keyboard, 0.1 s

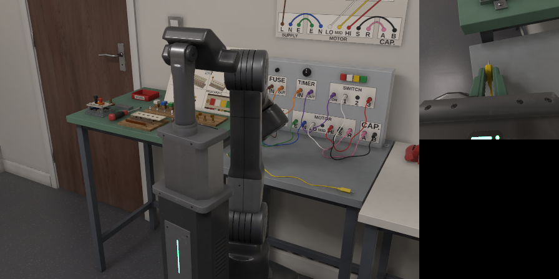R 73 627 1394, -56 71 43, 61 0 79, 12. Base. Camera 671, -1 38 92, 100 2 0

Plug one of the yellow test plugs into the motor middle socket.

> d14 r10 w6 e4 x12
